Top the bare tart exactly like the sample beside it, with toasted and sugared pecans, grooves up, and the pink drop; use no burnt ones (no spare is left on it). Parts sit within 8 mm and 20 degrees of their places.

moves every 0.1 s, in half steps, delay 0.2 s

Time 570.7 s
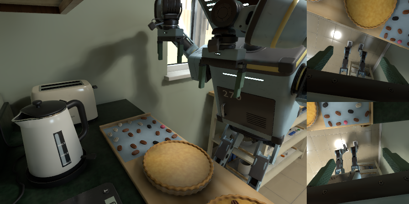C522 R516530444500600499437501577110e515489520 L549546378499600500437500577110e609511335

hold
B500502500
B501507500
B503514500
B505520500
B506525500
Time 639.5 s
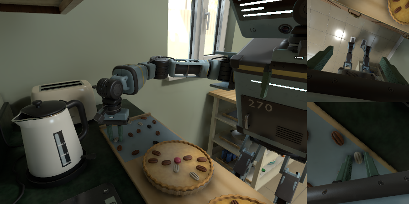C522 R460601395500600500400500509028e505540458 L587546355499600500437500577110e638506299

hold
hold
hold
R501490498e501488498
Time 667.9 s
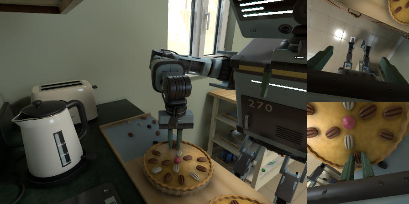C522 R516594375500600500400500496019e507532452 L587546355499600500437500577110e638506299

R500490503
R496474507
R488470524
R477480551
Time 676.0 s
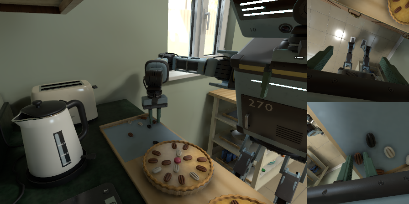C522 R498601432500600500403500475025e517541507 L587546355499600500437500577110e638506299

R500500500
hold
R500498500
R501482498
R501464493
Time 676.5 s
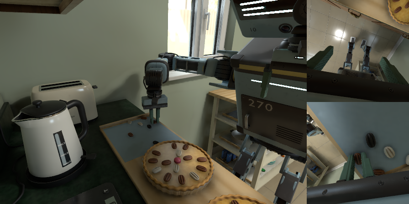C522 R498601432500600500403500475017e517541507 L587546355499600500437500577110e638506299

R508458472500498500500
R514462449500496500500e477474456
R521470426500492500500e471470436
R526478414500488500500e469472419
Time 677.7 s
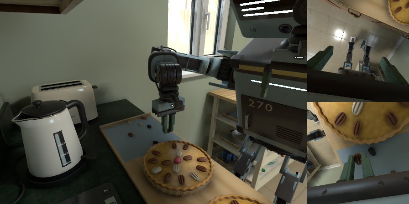C522 R512588387500600500414500448017e506529467 L587546355500600500437500577110e638506299

R528504406499478502500e515498408
R528506408498480499500e521500408
R525508416497484500500e523502417
R523512427499486502500
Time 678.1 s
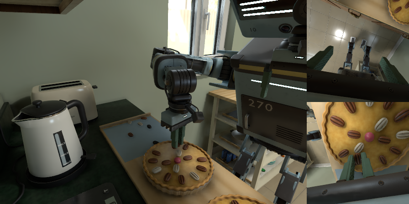C522 R519588366500600501425500434017e508529445 L587545355499600500437500577110e638506299

R517510443499490502500
R511508462
R506506481500498500500
hold
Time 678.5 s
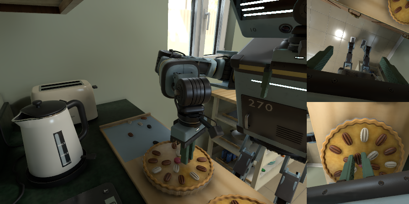C522 R524591352500600500432500427017e514531429 L587546355499600500437500577110e638506299

R500500500
hold
R500500500
R501506498
R504510498
R503516500
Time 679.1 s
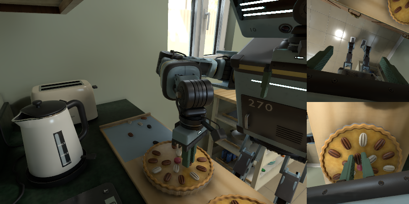C522 R524591350500600500432500427017e515531427 L587546355499600500437500577110e638506299

R500518500
R500514500
hold
hold
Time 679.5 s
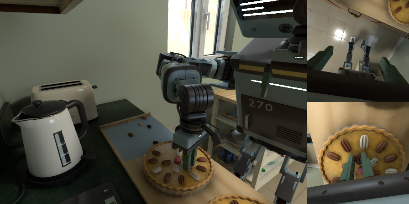C522 R525594350500600500432500427017e514533426 L587546355499600500437500577110e638506299

R500504500500500500510
R500504500500500500508
hold
hold
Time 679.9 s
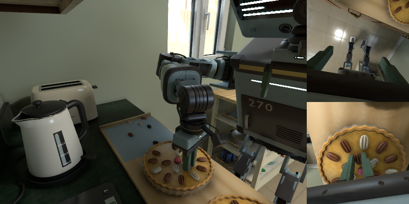C522 R525595350500600500432500427024e514533426 L587546355499600500437500577110e638506299

R499492502
R496474505
R483468517
R466476537500502500500
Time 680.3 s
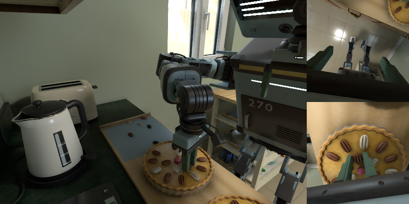C522 R524594350500600500432500427025e514533426 L587546355499600500437500577110e638506299

R449486557e478490560
R439492566500504500500e477490570
R435496570500506500500e479498571
R435498570501506498500e482504574
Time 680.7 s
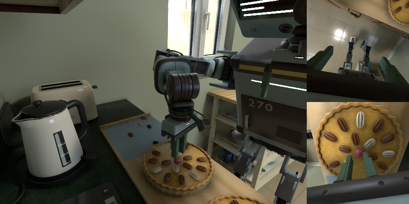C522 R516589360499600500431500428025e511531435 L587546355499600500437500577110e638506299

R433502572501508498500e486504569
R433506572500510500500e488506569
R435504570500510500500e492506564
R435508570500508500500e495510561
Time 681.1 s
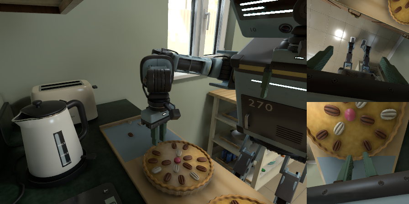C522 R501589375500600500427500432025e507531451 L587546355499600500437500577110e638506299

R433510572500508500500e498508558
R433516572502508501500
R439518566502508501500
R445522558500506500500
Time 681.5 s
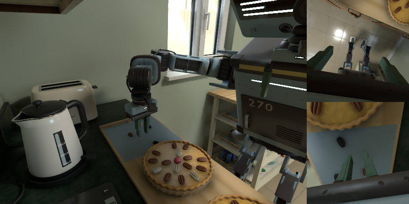C522 R486591391500600500423500437025e506532465 L587546355499600500437500577110e638506299

R457522547500504500500
R469520534500504500500
R482516518
hold
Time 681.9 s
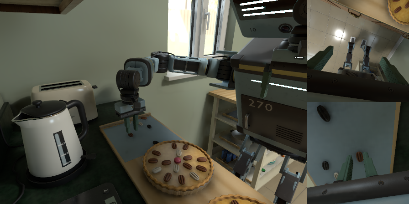C522 R475595403500600500420500440025e506536474 L587546355499600500437500577110e638506299

R499500502
hold
R500500500
R500510500
R500526500500498500500
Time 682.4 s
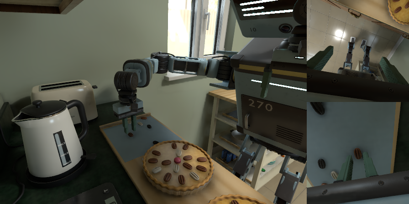C522 R473597405500600500420500440025e506537475 L587546355499600500437500577110e638506299

R500528500
R500514500
hold
hold
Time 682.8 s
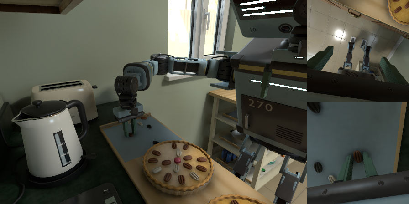C522 R473601405500600500420500440025e506539475 L587546355499600500437500577110e638506299

hold
R500500500500500500475
hold
hold
hold
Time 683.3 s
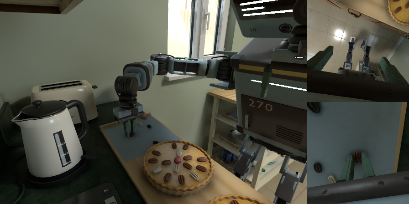C522 R473601405500600500420500440017e506539475 L587546355499600500437500577110e638506299

R500498500
R500482500e500488497
R503462497e501476496
R518454479500498500500
R535456459500496500500
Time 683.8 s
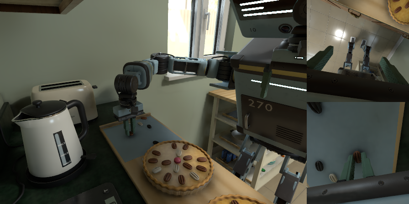C522 R473598405500600500420500440017e506538475 L587546355500600500437500577110e638506299

R553466440503494500500
R562474427500492500500
R569484422500490500500e500486442
R570492421500490500500e504482437
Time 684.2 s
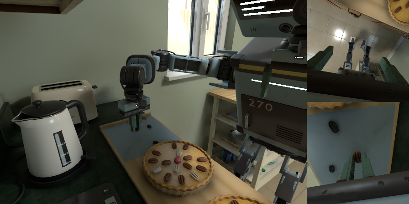C522 R482590394500600500422500437017e506534470 L587546355500600500437500577110e638506299

R570498421500490500500
R568500421498488499500
R563510430498490499500
R553510440500492500500
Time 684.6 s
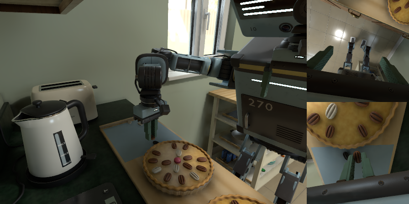C522 R498588377500600500428500431017e506531456 L587546355499600500437500577110e638506299

R542512454500494500500e509502455
R529514467500496500500e509496468
R514508483e505500485
hold
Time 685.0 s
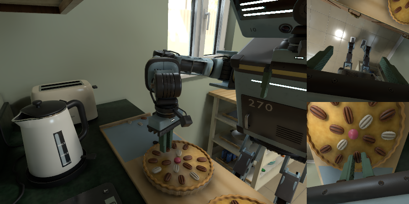C522 R509591365500600501432500427017e508532443 L587546355500600500437500577110e638506299

hold
hold
R500514500
R501526498
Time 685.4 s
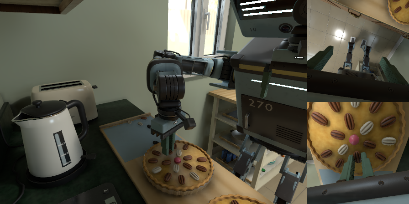C522 R510591364500600500432500427017e509532441 L587546355499600500437500577110e638506299

R500520500
R500506500
hold
hold
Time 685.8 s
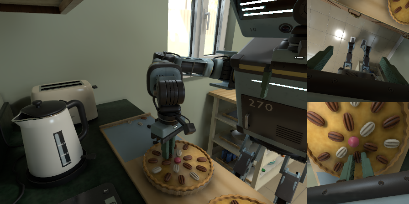C522 R510595363500600500432500427017e509534440 L587546355499600500437500577110e638506299

R500502500500500500510
R500502500500500500508
hold
hold
R499490502
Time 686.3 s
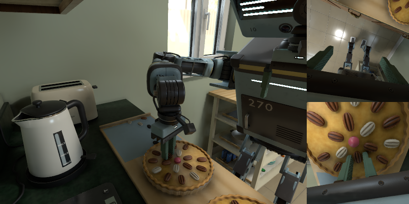C522 R510595364500600500432500427027e509534441 L587546355499600500437500577110e638506299

R498474506
R491468523
R478476550500502500500
R468486575e487490573
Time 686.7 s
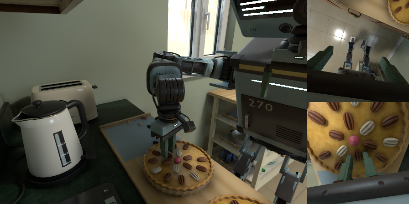C522 R510592364500600500432500427025e509533441 L587546355499600500437500577110e638506299

R460492590498502499500e489494590
R458496596500504500500e492504596
R458500598501506498500e497506592 Le503494503
R458504598501506498500e503510589
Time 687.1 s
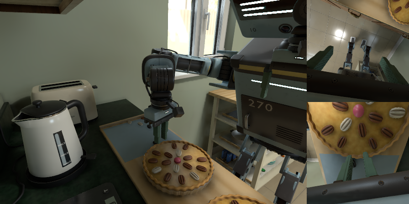C522 R503588379500600499431499428025e506531457 L587546355499600500437500577110e638506299

R457506597500506500500e508510586
R459514597e514514588
R458512596500504500500
R462520591503506500500
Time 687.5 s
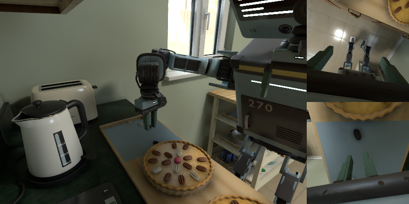C522 R493589401500600500428500431025e507533477 L587546355499600500437500577110e639506299

R465524581503506500500
R472522563500504500500
R479522546
R488518526
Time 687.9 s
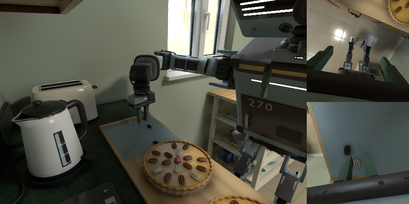C522 R484593421500600500425500434025e511537493 L587546355499600500437500577110e639505299

hold
hold
R500500500
hold
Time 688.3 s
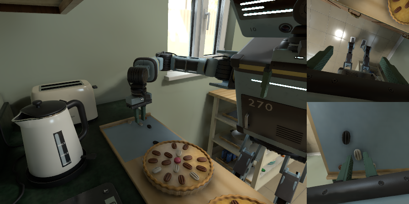C522 R481597427500600500425500434025e512539498 L587546355499600500437500577110e639505299

R500508500
R500524500
R500528500500498500500
hold
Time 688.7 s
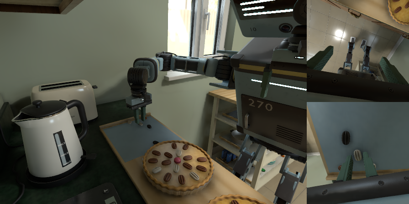C522 R481598427500600500425500434025e512539498 L587546355499600500437500577110e639505299

R500502500
hold
hold
R500500500500500500475
hold
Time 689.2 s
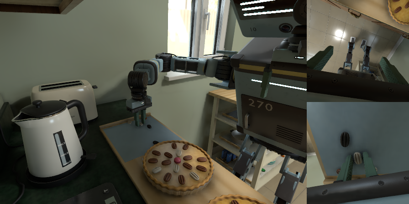C522 R482601427500600500425500433025e512540498 L587546355499600500437500577110e639505299

hold
hold
R500490500
R500472500e500486500
R505458488
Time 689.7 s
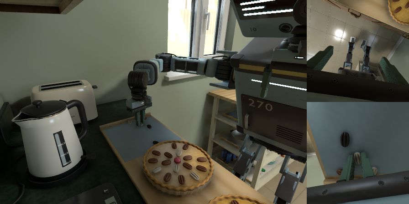C522 R482601427500600500425500433017e512540498 L587546355499600500437500577110e639505299

R516456466500502500500
R524462444500504500500
R533472428500504500500
R536480418500506500500
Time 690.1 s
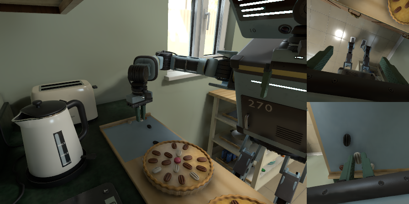C522 R483593424500600500425500434017e512537496 L587546355499600500437500577110e639506299

R539488415500508500500e481476426
R540492413500508500500
R539496415500508500500
R539502415500508500500
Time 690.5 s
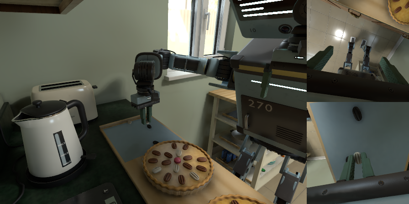C522 R491589407500600500422500438017e508533482 L587546355499600500437500577110e639506299

R539502415499508502500
R538506419498508499500e500496423
R534510426498506499500e503496429
R527512441499504502500e505496441
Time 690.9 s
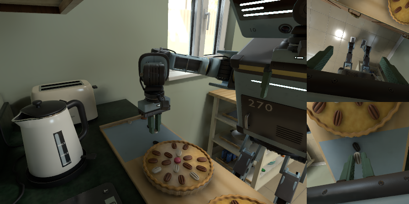C522 R500588388500600500418500443017e506531465 L587546355500600500437500577110e639506299

R519512456499504502500
R511506472
R505508491
hold
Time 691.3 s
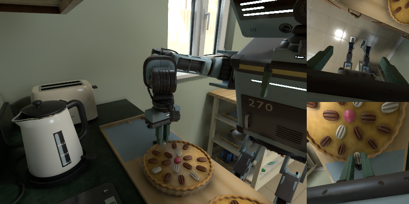C522 R506590374500600500416500446017e507530452 L587545355499600500437500577110e639505299

hold
R501514498
R503526497500502500500
R501520498
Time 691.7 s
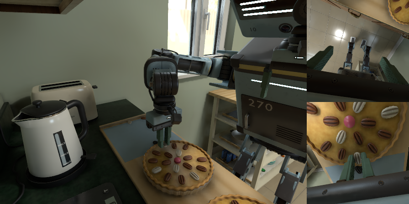C522 R507591373500600500416500446017e507531450 L587546355499600500437500577110e639505299

hold
hold
hold
R500502500
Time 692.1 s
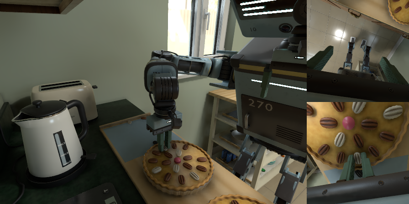C522 R507595372500600500415500447017e507533450 L587546355499600500437500577110e639505299

R500504500
hold
hold
R500504500500500500510
R500504500500500500508
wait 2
R500492503
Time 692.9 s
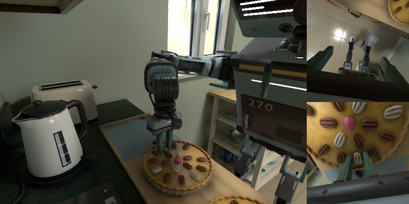C522 R507595372500600500415500447025e507533450 L587546355499600500437500577110e639505299

R498476506
R485468521500502500500
R470476545
R456486567500506500500e495494567
R446492582500510500500e498496577
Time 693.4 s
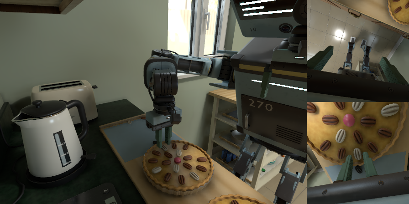C522 R506591375500600500415500448025e507532452 L587546354499600500437500577110e639505299

R443496588501512498500e501504579
R443498588501516498500e503510576
R442504590502518501500e507510575
R442508590502518501500e511508573
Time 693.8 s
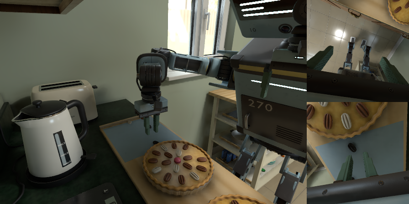C522 R494588392500600500412500453025e506531468 L587546355499600500437500577110e639505299

R443508588500518500500
R443516588500518500500
R446520582500516500500
R450522573500514500500
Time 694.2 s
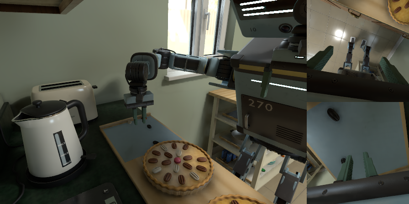C522 R481590411500600500406500466025e508534484 L587546355499600500437500577110e639505299

R461524558502512501500
R473522540502508501500
R485516524
R494508510
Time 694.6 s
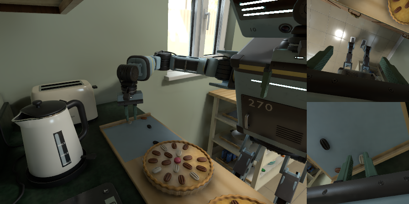C522 R471595428500600500403500477025e511538494 L587546355499600500437500577110e639505299

hold
hold
hold
hold
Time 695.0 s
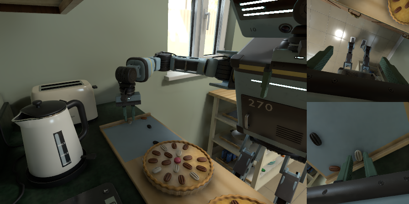C522 R469597431500600500402500478025e511539496 L587546355499600500437500577110e639505299

hold
R500498497
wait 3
R500518503500498500500e500496500
R500532503500496500500e500500500
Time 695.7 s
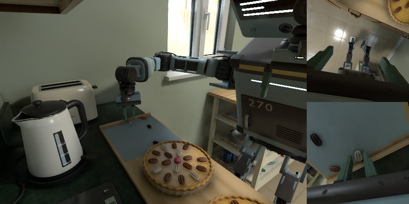C522 R469597431500600500403500478025e511539495 L587546355499600500437500577110e639505299

R500522500e498508499
R500508500e498508499
hold
hold
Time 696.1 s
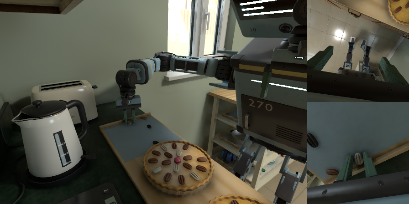C522 R469601431500600500403500476025e511539495 L587546355499600500437500577110e639506299

hold
hold
R500500500500498500475
hold
hold
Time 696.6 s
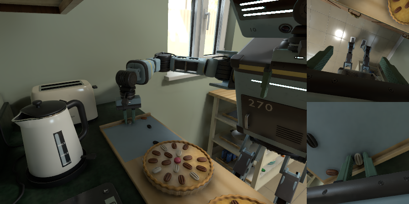C522 R468601431500600500403500476025e511540495 L587546355499600500437500577110e639505299

hold
R500490500
R501472498
R512460486500510500500
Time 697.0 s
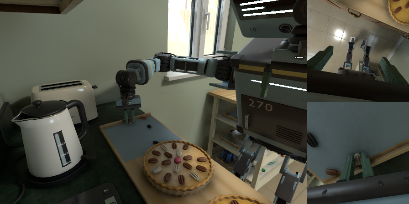C522 R469601431500600500403500475017e511540495 L587546355499600500437500577110e639505299

R530460468500524500500
R548466449500534500500e494480482
R563474435500536500500e491476471
R571482429500536500500
